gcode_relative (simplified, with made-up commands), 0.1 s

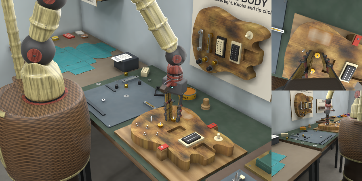R 510 -226 903, 0 0 -100, 48 -88 0, 31. Base. Camera -166 -1270 1695, 38 79 -47, 90 -44 -2

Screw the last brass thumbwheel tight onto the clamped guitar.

G91 G1 X0.0 Y0.0 Z0.0 A0.0 B0.0 C12.2 S31.3
